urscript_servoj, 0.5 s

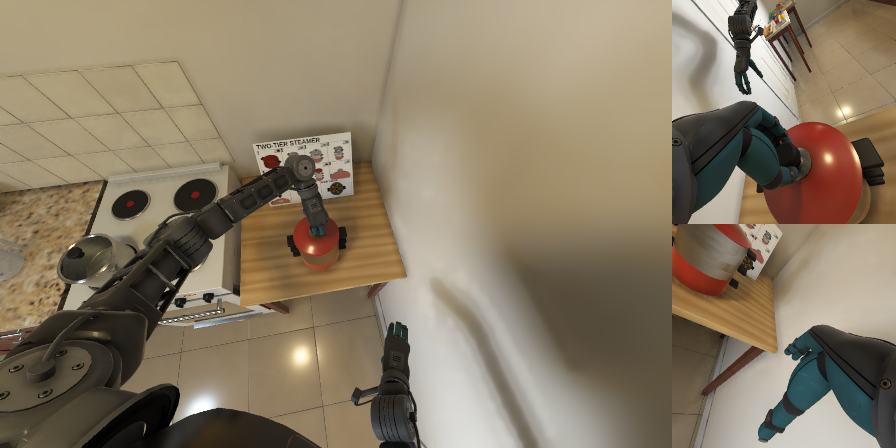R joints -44 15 -27 130 -38 -47 28, 267 -132 988, 16 -15 -98, 97 20 13, 96, tips 15 -12 123, 21 106 124, 4 106 125, -13 107 122. L joints 41 36 -46 72 87 -97 -107, 496 237 1050, 1 -1 -100, 63 77 0, 28, tips 16 -25 124, 24 -69 125, 7 -67 125, -10 -43 56. Torso joints 686. Base. Head 25 63. Camera 217 27 1750, 41 19 -89, 43 -90 0
servoj([-0.7680, 0.2566, -0.4718, 2.2608, -0.6649, -0.8166, 0.4971]) # right
rq_move(0) # right
set_thumb([0.015, -0.012, 0.123]) # right
set_index([0.021, 0.106, 0.124]) # right
set_middle([0.004, 0.106, 0.125]) # right
set_ring([-0.013, 0.107, 0.122]) # right
servoj([0.7190, 0.6249, -0.8088, 1.2536, 1.5222, -1.6847, -1.8595]) # left
rq_move(180) # left
set_thumb([0.016, -0.025, 0.124]) # left
set_index([0.024, -0.069, 0.125]) # left
set_middle([0.007, -0.067, 0.125]) # left
set_ring([-0.010, -0.043, 0.056]) # left
set_torso([0.686])
set_base([0.000, 0.000, 0.0000])
set_head([0.4415, 1.1005])

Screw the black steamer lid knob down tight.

servoj([-0.7679, 0.2572, -0.4720, 2.2618, -0.6629, -0.8176, 0.4964]) # right
servoj([0.8917, 0.4873, -1.0346, 1.1027, 1.3675, -1.9681, -2.4634]) # left
rq_move(220) # left
set_thumb([0.016, -0.044, 0.118]) # left
set_index([0.022, -0.059, 0.122]) # left
set_middle([0.006, -0.056, 0.121]) # left
set_base([0.000, 0.000, -0.0002])
